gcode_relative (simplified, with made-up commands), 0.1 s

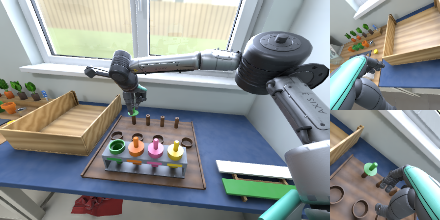R 596 -120 180, 0 -1 -100, 87 -49 1, 31, tips 15 24 124, 24 70 125, 6 70 125, -10 40 65, -21 39 60. L 505 316 259, 0 0 -100, -100 0 0, 96, tips 15 12 123, 21 -106 124, 4 -106 125, -13 -107 122, -28 -104 102. Base. Head -25 24. Camera 147 -40 453, 76 -39 -52, -42 -90 6

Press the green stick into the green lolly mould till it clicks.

T1 G91 G1 X22.9 Y-4.5 Z-5.1 A0.0 B0.0 C0.0 S31.0
